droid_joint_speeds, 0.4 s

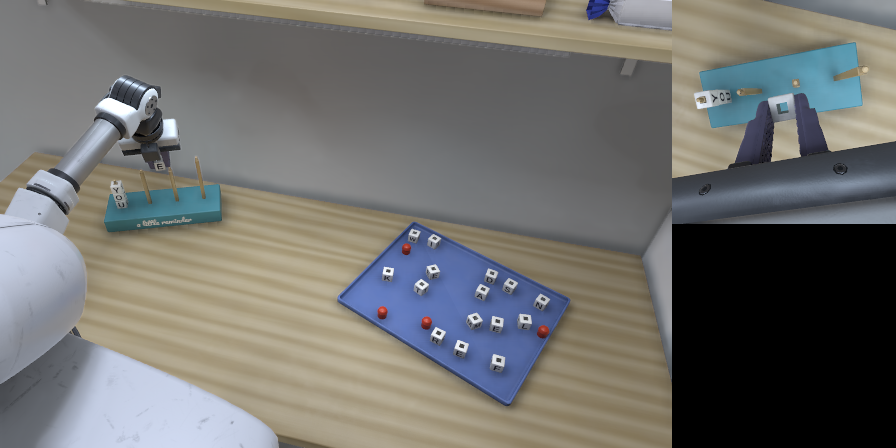R joints -68 95 78 68 103 83 -34, 832 399 171, 34 22 -91, 56 -83 0, 21. Torso joints 571. Base. Camera 91 -289 867, 69 26 -68, 36 -93 2

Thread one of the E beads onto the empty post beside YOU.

[0.01, -0.02, -0.02, -0.32, -0.06, -0.08, 0.41, 1.00, 0.000, 0.000, 0.000, 0.000]
